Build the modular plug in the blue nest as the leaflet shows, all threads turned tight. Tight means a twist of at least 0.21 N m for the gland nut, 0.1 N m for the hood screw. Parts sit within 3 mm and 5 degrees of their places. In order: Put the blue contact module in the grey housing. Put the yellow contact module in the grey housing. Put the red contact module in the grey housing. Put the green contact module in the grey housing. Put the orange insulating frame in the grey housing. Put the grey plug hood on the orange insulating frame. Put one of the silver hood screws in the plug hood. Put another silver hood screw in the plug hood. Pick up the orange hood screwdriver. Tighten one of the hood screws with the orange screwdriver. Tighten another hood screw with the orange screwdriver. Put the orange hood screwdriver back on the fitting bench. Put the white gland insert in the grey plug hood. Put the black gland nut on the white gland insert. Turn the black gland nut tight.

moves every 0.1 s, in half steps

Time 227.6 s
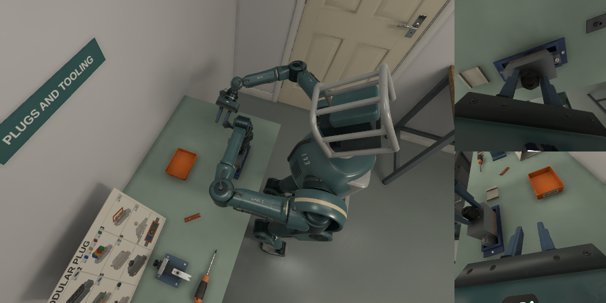C560 R492747436461558428412500548030e587704484 L519753398501600501574499567044e499701325

L500500500500390500500e503518499
L500500500500390500500
L500500500499392502500
L501500498499392502500
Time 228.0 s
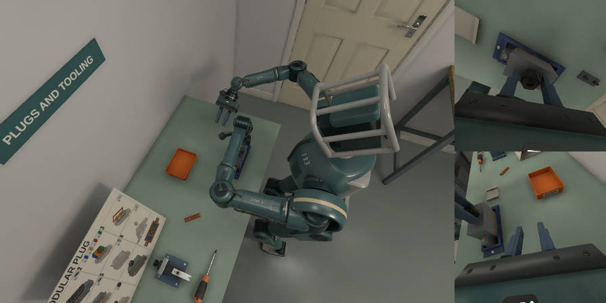C560 R492747436461558428412500548030e587704484 L519753398500600500503500600044e499704325

L500500500500392500500
L500502500500416500500
L500500500500458500500
hold
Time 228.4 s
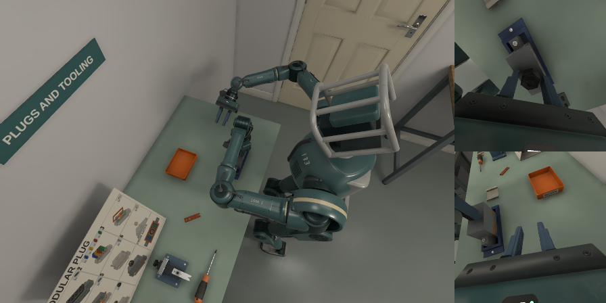C560 R492747436461558428412500548030e587704484 L519753398500600501455500589044e500706325

hold
hold
L500500500500500500460
L500500500500500500460
L500500500500500500460
